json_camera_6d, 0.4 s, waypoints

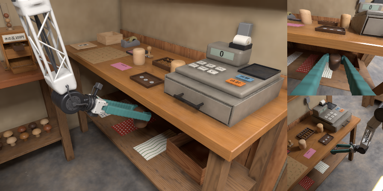R -20 87 1071, 62 18 76, 68 35 -64, 73. Camera 1282, 0 -88 -47
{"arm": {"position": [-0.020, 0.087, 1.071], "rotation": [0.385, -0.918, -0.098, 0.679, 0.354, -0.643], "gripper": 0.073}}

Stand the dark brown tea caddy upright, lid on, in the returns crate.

{"arm": {"position": [0.077, 0.142, 0.958], "rotation": [0.447, -0.879, -0.167, 0.512, 0.404, -0.758], "gripper": 0.064}}
